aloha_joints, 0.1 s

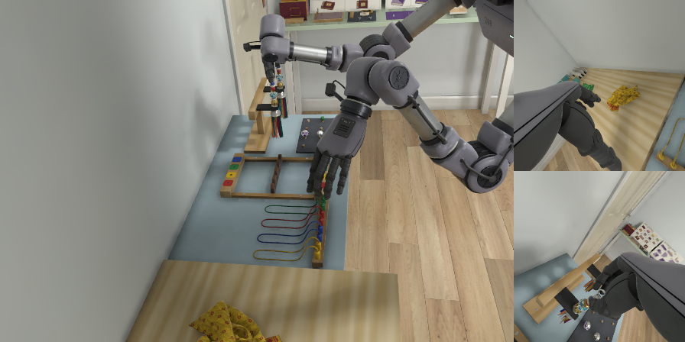R joints 48 2 58 -36 -103 80, 623 -397 274, 0 0 -100, -3 -100 0, 16, tips 16 32 124, 22 62 125, 5 63 125, -12 43 56, -28 40 51. L joints 30 8 115 160 111 -147, 560 266 330, 9 0 -100, -67 -74 -6, 96, tips 15 12 123, 26 -105 124, 5 -106 125, -16 -106 122, -40 -102 103. Torso joints 599. Base. Camera 712 1066 934, 0 -82 -58, -99 8 -11
[0.522, 0.132, 2.009, 2.787, 1.945, -2.557, 1.00, 0.015, 0.012, 0.123, 0.026, -0.105, 0.124, 0.005, -0.106, 0.125, -0.016, -0.106, 0.122, -0.040, -0.102, 0.103, 0.841, 0.040, 1.015, -0.635, -1.798, 1.401, 0.16, 0.016, 0.032, 0.124, 0.022, 0.062, 0.125, 0.005, 0.063, 0.125, -0.012, 0.043, 0.056, -0.028, 0.040, 0.051, 0.599, 0.000, 0.000, 0.000]

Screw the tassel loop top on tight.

[0.522, 0.131, 2.008, 2.786, 1.944, -2.557, 1.00, 0.015, 0.012, 0.123, 0.026, -0.105, 0.124, 0.005, -0.106, 0.125, -0.016, -0.106, 0.122, -0.040, -0.102, 0.103, 0.707, 0.073, 1.284, -0.513, -1.661, 0.979, 0.17, 0.016, 0.031, 0.124, 0.022, 0.063, 0.125, 0.005, 0.062, 0.125, -0.012, 0.042, 0.057, -0.028, 0.040, 0.052, 0.599, 0.000, 0.000, 0.000]
